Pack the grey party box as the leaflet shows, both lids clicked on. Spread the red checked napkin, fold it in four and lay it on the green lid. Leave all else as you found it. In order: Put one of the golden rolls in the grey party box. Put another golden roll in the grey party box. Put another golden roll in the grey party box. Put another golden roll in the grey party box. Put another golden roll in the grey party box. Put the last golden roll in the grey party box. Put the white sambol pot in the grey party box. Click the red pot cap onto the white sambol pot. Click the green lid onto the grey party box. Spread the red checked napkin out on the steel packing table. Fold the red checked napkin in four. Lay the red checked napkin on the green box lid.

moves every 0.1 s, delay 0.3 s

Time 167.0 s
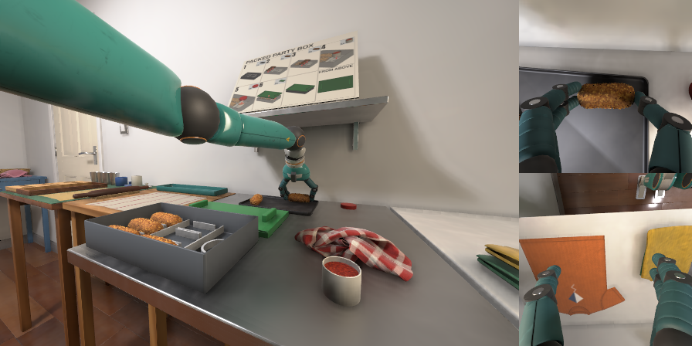C503 R640481244500600499408500539126t500425646i512574647m488574647e625449175 L535531409520583552591504459074t500548646i512458647m488456647e468480327 E524504

L462485464498500501500t500494500i500504500m500506500
L461488463496500502500
L461491462494500503500
L461494462492500503500
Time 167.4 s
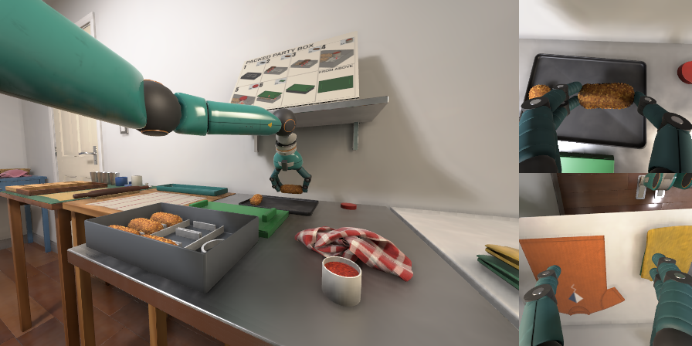C503 R640481244500600500408500539126t500425646i512574647m488574647e625449175 L525522398520583553591504459072t500547646i512459647m488457647e447476331 E524504

L461497462490500504500
L461498461489500505500
L461499461490500505500
L461499461490499504500
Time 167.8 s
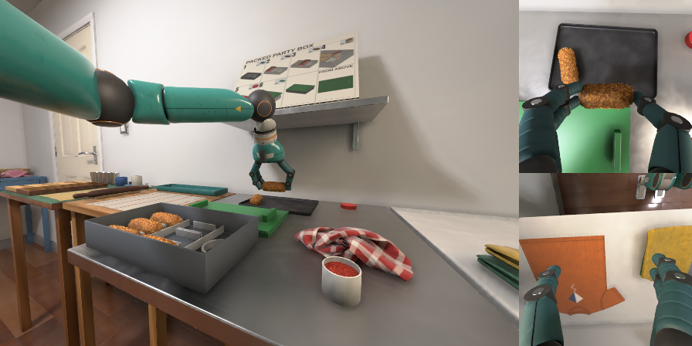C503 R640481244500600500408500539126t500425646i512574647m488574647e625449175 L508518381518587547591504459071t500547646i512460647m488458647e427472329 E524504

L461499461489499504500
L461499461489500505500t500494500i500504499m500506499e468485483
L461499462490500505500
L462499462490500504500
